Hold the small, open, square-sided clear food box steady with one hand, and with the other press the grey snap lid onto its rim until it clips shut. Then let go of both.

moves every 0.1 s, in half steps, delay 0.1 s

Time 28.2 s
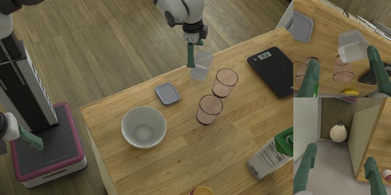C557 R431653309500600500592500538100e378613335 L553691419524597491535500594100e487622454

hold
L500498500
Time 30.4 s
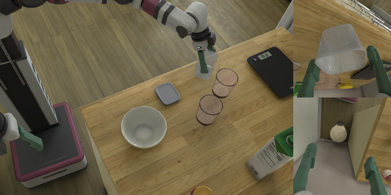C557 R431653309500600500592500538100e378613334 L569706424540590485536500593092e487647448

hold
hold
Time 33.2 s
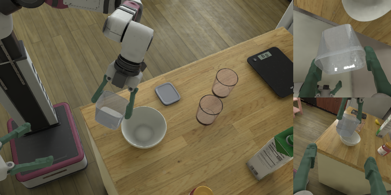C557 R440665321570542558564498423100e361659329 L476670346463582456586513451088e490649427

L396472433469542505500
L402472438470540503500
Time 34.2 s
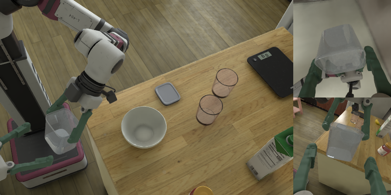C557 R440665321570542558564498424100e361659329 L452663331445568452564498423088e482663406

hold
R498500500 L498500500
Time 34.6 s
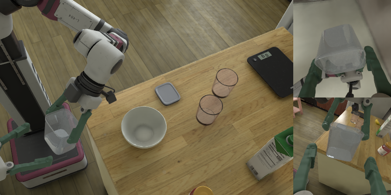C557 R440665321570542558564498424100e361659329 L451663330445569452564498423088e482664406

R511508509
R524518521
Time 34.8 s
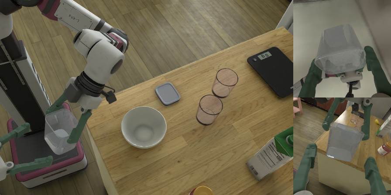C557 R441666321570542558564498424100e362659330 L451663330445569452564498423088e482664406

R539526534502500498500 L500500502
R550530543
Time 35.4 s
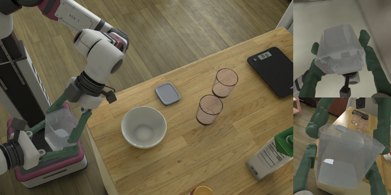C557 R455674333570541558565498424100e370661337 L451663331445569452564498423088e482664406

R509506507
R502502502500500500500
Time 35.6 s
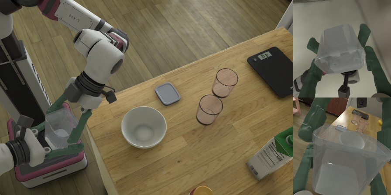C557 R456675334571541558564498423099e370661338 L451663331445569452564498423088e482664406

hold
hold
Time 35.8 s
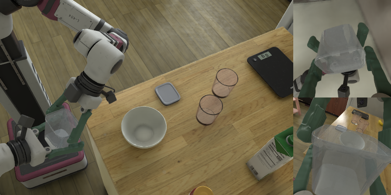C557 R456675334570541558564498423092e370661338 L451663330445569452564498423088e482664406

hold
hold
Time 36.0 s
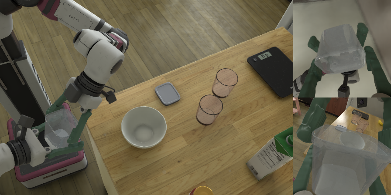C557 R456675334570541558564498423091e370661338 L451663330445569452564498423088e482664406

hold
hold
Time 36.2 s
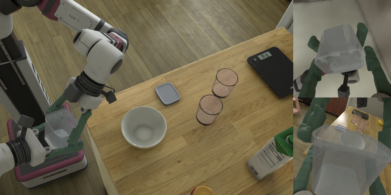C557 R456675334570541558564498423090e370661338 L451663330445569452564498423088e482664406

hold
L498500500500500500512
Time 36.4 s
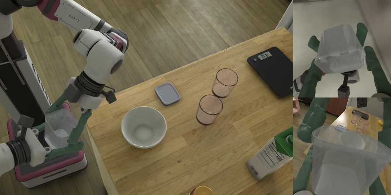C557 R456675334571541558564498423089e370661338 L451663330445569452564498423088e482664406

hold
hold
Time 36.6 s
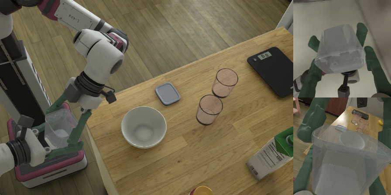C557 R456675334570541558564498423089e370661338 L451663330445569452564498423088e482664406

hold
hold
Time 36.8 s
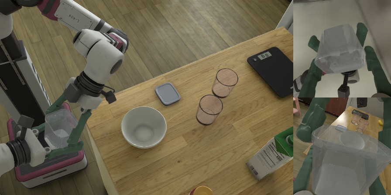C557 R456675334571541558564498423089e370661338 L451663330445568452564498423095e482664406

hold
L502494502
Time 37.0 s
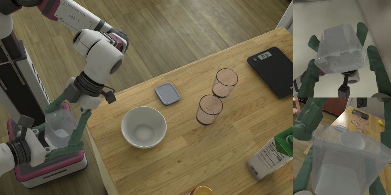C557 R456675334570541558564498423089e370661338 L451663330445568452564498423100e482664406

L507474507
L518456516500500498500
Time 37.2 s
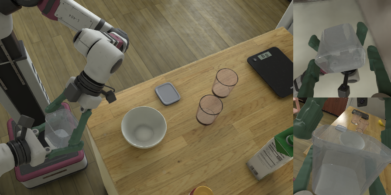C557 R456675334570541558564498423089e370661338 L452661331445569452564498423100e483661407

L545456537505502494500
L571470555509506491500
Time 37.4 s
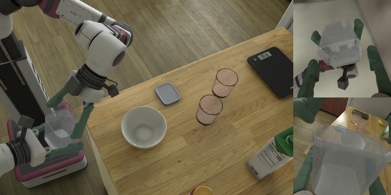C557 R456675334570541558564498423089e370661338 L456656334446571454564498423100e488654411

L586504565511508489500
L590538567515510487500
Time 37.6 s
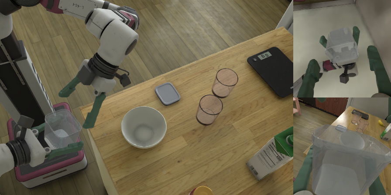C557 R456675334570541558564498423089e370661338 L466656342448575458562498421100e491646419

L588558565515510487500
L586566563513510487500
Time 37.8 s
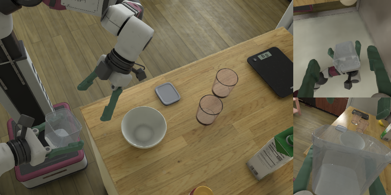C557 R456675334570541558564498423089e370661338 L475662349450579464558500419100e492643424

L584570563513510487500
L582572565511508487500
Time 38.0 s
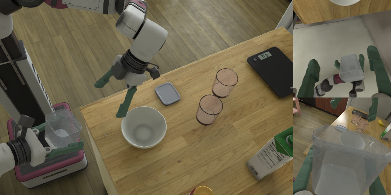C557 R456675334570541558564498423089e370661338 L485669356452582470555501417100e492643428

L580572566509508487500
L579572568510508485500
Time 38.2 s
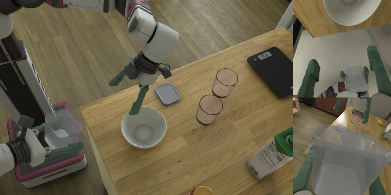C557 R456675334570541558564498423089e370661338 L494677363455585474553502415100e491644432

L580572568510506485500
L577574570509506487500
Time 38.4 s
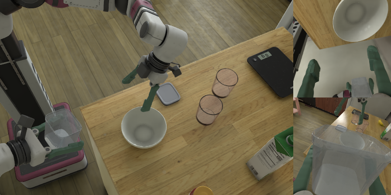C557 R456675334570541558564498423089e370661338 L503684370459588477551502414100e491645434

L575574570509506487500
L575574572508506485500
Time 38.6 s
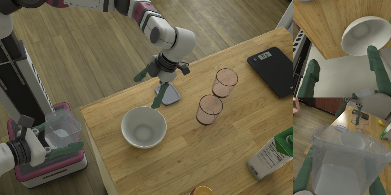C557 R456675334570541558564498423089e370661338 L511692378462590481549502413100e490647435

L575572572506504482500
L569570569506504482500
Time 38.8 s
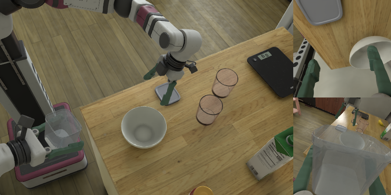C557 R456675334570541558564498423089e370661338 L519700386467593483547501412100e489650435

L554558560506504484500
L538542542505502488500
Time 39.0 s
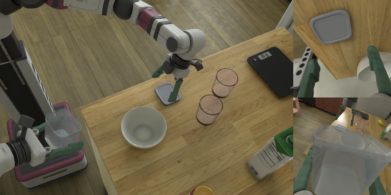C557 R456675334570541558564498423089e370661338 L526706393471595485546500411100e489652435

L520524522505500492500
hold
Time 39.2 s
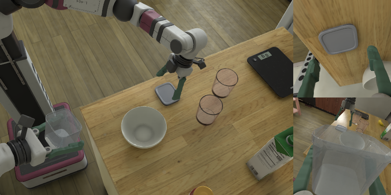C557 R456675334570541558564498423089e370661338 L528709396474595486546500411100e489653434

hold
hold
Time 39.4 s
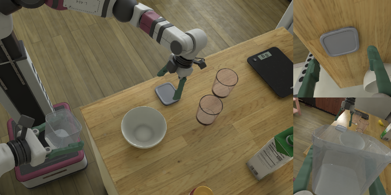C557 R456675334570541558564498423089e370661338 L528709396474596487546500411100e489653434

L500500500
hold
R500498500
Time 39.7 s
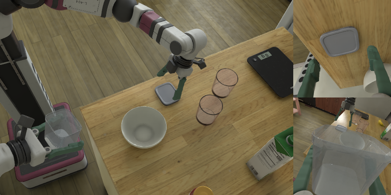C557 R456675334570541558564498423089e370661338 L528709396474596487546500411100e488653434

R502498502
hold
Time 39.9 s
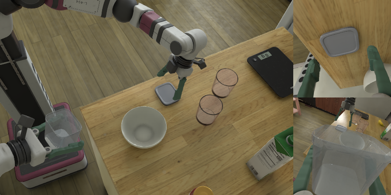C557 R456675334570541558564498423089e370661338 L528709396474596487546500411100e489653434

hold
hold
L498514498
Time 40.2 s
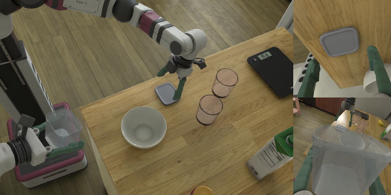C557 R456675334570541558564498423089e371661338 L528709396474596487546500411100e489653434

L496528498
L494538497
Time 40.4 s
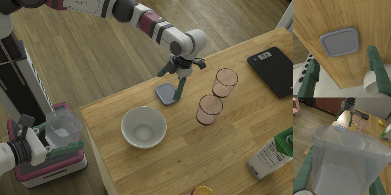C557 R456675334570541558564498423089e371661338 L528712395474596487546500411100e488655433

L494542497
L496536498
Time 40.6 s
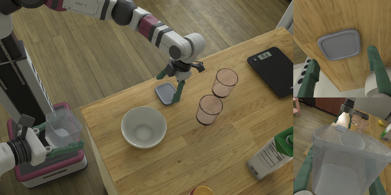C557 R456675334570541558564498423089e371661338 L528716395474596487546500411100e487658432

L496526498500500500478
L498514500
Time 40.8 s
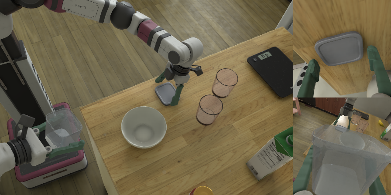C557 R456675334570541558564498423089e371661338 L527719395474596487546500411100e486659431

hold
L500498500
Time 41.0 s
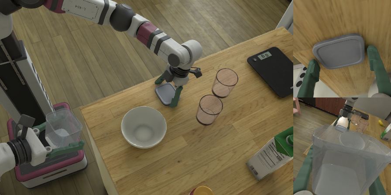C557 R456675334570541558564498423089e371661338 L527721395474596487546500411100e486660430

hold
hold
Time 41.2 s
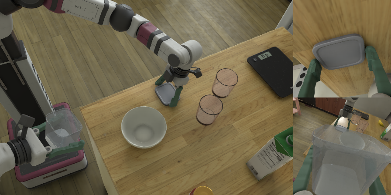C557 R456675334570541558564498423089e371661338 L527721395474596487546500411094e486660430

hold
hold
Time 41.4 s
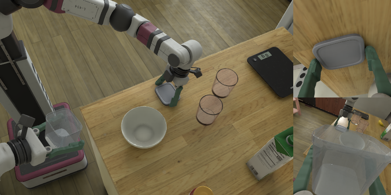C557 R456675334570541558564498423089e371661338 L527720395474596487546500411093e486660430

hold
hold
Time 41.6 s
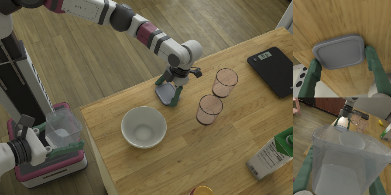C557 R456675334570541558564498423089e371661338 L527720395474596487546500411093e486660430

L500496500
L498474500
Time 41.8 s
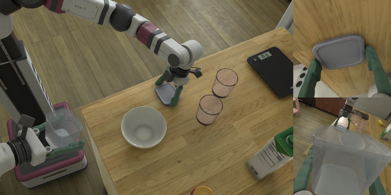C557 R456675334570541558564498423089e371661338 L527720395474596487546500411093e486660430

L496448496
R498498500 L482424484500500502500
